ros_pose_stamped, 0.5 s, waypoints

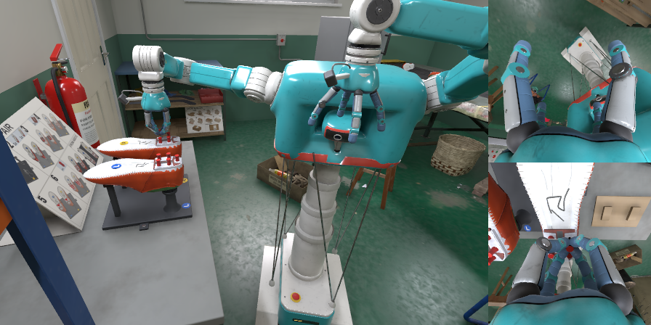R 202 -571 200, 0 -1 -100, -93 36 0, 5, tips 0 -9 122, 9 0 123, 0 10 122, -9 0 122. L 351 -56 327, 0 0 -100, 0 -100 0, 126, tips 0 73 123, 73 0 123, 0 -73 123, -73 0 123. Base. Camera 911 -198 535, -85 -12 -51, -16 99 2
right_pose: {position: {x: 0.2024, y: -0.5708, z: 0.1999}, orientation: {x: 0.567, y: -0.824, z: 0.002, w: 0.002}}
right_gripper: {position: 0.0051}
right_thumb: {thumb_x: 0.0000, thumb_y: -0.0088, thumb_z: 0.1220}
right_index: {index_x: 0.0093, index_y: 0.0000, index_z: 0.1227}
right_middle: {middle_x: 0.0000, middle_y: 0.0097, middle_z: 0.1220}
right_ring: {ring_x: -0.0090, ring_y: 0.0000, ring_z: 0.1223}
left_pose: {position: {x: 0.3505, y: -0.0557, z: 0.3267}, orientation: {x: 1.000, y: 0.000, z: 0.000, w: 0.000}}
left_gripper: {position: 0.1261}
left_thumb: {thumb_x: 0.0000, thumb_y: 0.0727, thumb_z: 0.1231}
left_index: {index_x: 0.0728, index_y: 0.0000, index_z: 0.1231}
left_middle: {middle_x: 0.0000, middle_y: -0.0728, middle_z: 0.1231}
left_ring: {ring_x: -0.0728, ring_y: 0.0000, ring_z: 0.1231}
base: {forward: 0.0000, left: 0.0000, turn_left: 0.000}

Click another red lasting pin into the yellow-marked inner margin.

right_pose: {position: {x: 0.2027, y: -0.5702, z: 0.1866}, orientation: {x: 0.561, y: -0.828, z: 0.002, w: 0.000}}
right_gripper: {position: 0.0000}
right_thumb: {thumb_x: 0.0000, thumb_y: 0.0040, thumb_z: 0.1142}
right_index: {index_x: -0.0126, index_y: 0.0000, index_z: 0.1079}
right_middle: {middle_x: 0.0000, middle_y: -0.0102, middle_z: 0.1090}
right_ring: {ring_x: 0.0118, ring_y: 0.0000, ring_z: 0.1084}
left_pose: {position: {x: 0.3512, y: -0.0557, z: 0.3260}, orientation: {x: 1.000, y: 0.000, z: 0.000, w: 0.000}}
base: {forward: 0.0004, left: 0.0000, turn_left: 0.000}
